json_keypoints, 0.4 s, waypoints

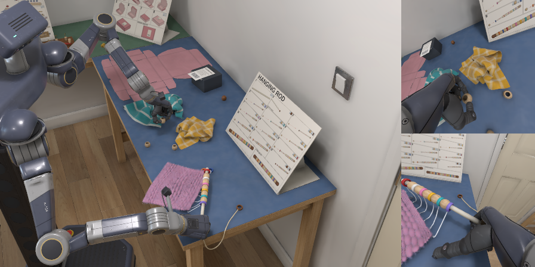R 574 -236 784, 7 44 -90, 100 1 8, 36, tips 60 -13 115, 21 42 62, 5 33 87, -10 37 59, -15 24 69. L 435 267 859, -7 -21 -97, -68 -70 20, 9, tips 18 -30 106, 18 -63 108, 7 -44 65, -10 -43 57, -22 -41 52. Base. Camera 570 -1165 1953, 1 78 -63, 100 -4 -2
{"right": {"points": [565.7, -289.0, 891.8, 546.0, -236.7, 782.0, 601.5, -236.2, 786.4], "thumb": [59.8, -13.0, 115.2], "index": [21.1, 42.4, 62.3], "middle": [5.2, 33.1, 87.0], "ring": [-9.9, 37.3, 58.7], "little": [-14.8, 23.9, 69.0]}, "left": {"points": [443.5, 292.6, 975.5, 425.4, 256.6, 861.5, 445.1, 277.0, 855.6], "thumb": [17.7, -29.7, 106.2], "index": [17.7, -63.2, 107.8], "middle": [6.5, -44.0, 64.8], "ring": [-10.0, -42.6, 57.1], "little": [-21.8, -41.5, 52.4]}, "base": [0.0, 0.0, 0.000]}

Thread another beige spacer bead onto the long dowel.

{"right": {"points": [565.8, -290.5, 892.6, 546.2, -237.6, 783.1, 601.6, -237.2, 787.5], "thumb": [59.6, -13.1, 115.9], "index": [21.1, 42.4, 61.8], "middle": [5.2, 33.1, 87.7], "ring": [-10.6, 40.3, 56.9], "little": [-12.5, 24.2, 68.0]}, "left": {"points": [443.6, 292.8, 976.1, 426.3, 258.0, 861.8, 444.1, 276.4, 856.5], "thumb": [17.5, -31.2, 105.0], "index": [18.8, -59.3, 106.4], "middle": [6.5, -44.0, 64.7], "ring": [-10.1, -42.8, 56.9], "little": [-21.2, -40.5, 52.1]}, "base": [-0.1, -0.1, 0.000]}
